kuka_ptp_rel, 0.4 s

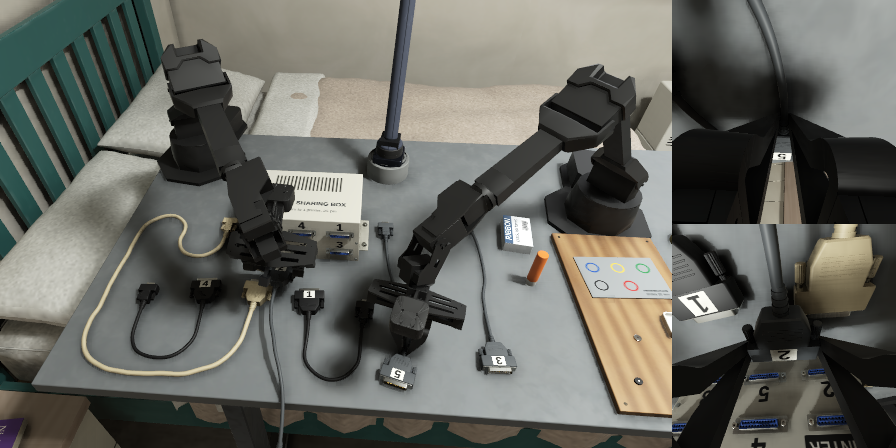R joints 39 41 67 13 91 -147, 390 -140 35, -39 -3 -92, 8 -100 0, 54. L joints 44 38 76 -15 50 45, 491 107 15, 34 -5 -94, 13 99 -1, 8. Camera 908 94 676, -71 -18 -69, -24 97 0

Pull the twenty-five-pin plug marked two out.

R: PTP_REL {A1 0.34, A2 -0.01, A3 -0.01, A4 0.00, A5 -0.25, A6 0.00}
R: GRIP(44.0)
L: GRIP(0.0)
